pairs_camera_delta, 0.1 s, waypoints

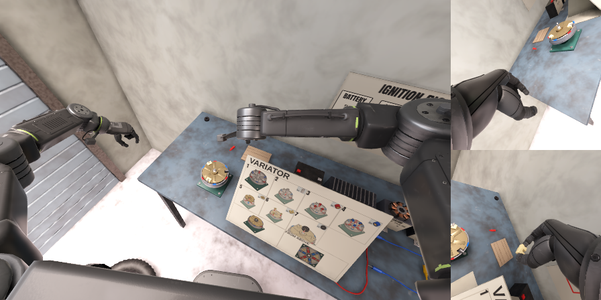R 75 -41 599, 17 55 82, -1 -83 55, 8, tips 13 25 104, 13 52 105, 5 38 53, -9 35 47, -19 36 43. L -388 -29 738, 1 60 80, -87 40 -29, 16, tips 13 -19 104, 13 -59 106, 5 -36 62, -8 -34 56, -18 -33 50. Base. Camera 740, 0 -62 -78

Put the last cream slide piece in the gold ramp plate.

R: position x=-47 y=+10 z=+11 rotation rx=-2.7 ry=+0.0 rz=-0.3 grip=-8 thumb thumb_x=+1 thumb_y=+12 thumb_z=-4 index index_x=+2 index_y=-11 index_z=-4 middle middle_x=+0 middle_y=+0 middle_z=+0 ring ring_x=+1 ring_y=-1 ring_z=+0 little little_x=+1 little_y=-1 little_z=+0 | L: position x=+1 y=+0 z=-1 grip=+1 thumb thumb_x=+0 thumb_y=+0 thumb_z=+0 index index_x=+0 index_y=+0 index_z=+0 middle middle_x=+0 middle_y=+0 middle_z=+0 ring ring_x=+0 ring_y=+0 ring_z=+0 little little_x=+0 little_y=+0 little_z=+0 | base forward=+0 left=+0 turn_left=+0.0
